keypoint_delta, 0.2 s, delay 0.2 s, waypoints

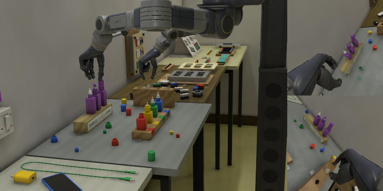R 4 428 1940, 0 100 -1, -100 0 -5, 13, tips 15 27 124, 15 66 125, 6 43 73, -10 41 66, -21 39 59. L -200 334 1555, 0 100 0, 69 0 -72, 39, tips 15 -20 125, 24 -74 125, 6 -74 125, -10 -40 66, -22 -39 60. Base. Camera 576, -1 26 97, 100 4 0

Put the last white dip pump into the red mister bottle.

R500507502494500500503500500t500500500i500501500m500500499r500499500l500500500 L500500500497500502503500496t500500500i500500500m500501500r500500500l500500499 B500500500
